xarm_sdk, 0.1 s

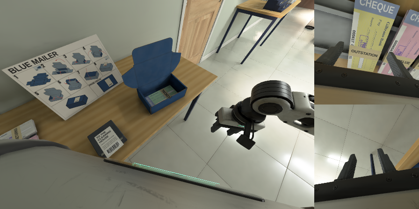R 300 -200 142, 0 0 -100, 0 100 0, 50. L -26 554 74, 0 0 -100, 57 82 0, 102. Base. Head 12 56. Camera 109 15 535, 55 12 -83, 21 -98 0
right.set_servo_cartesian([299.6, -200.1, 141.8, -180.0, 0.2, 179.9])
right.set_gripper_position(389)
left.set_servo_cartesian([-26.3, 553.9, 73.7, 179.9, 0.1, 145.5])
left.set_gripper_position(791)
base.move(0.0, 0.0, 0.0)
head.move(11.9, 56.1)

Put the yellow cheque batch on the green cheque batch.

right.set_servo_cartesian([299.8, -200.0, 141.8, -180.0, 0.2, 179.9])
left.set_servo_cartesian([-25.1, 553.2, 54.7, 180.0, 0.0, 145.5])
base.move(-0.1, 0.0, 0.0)
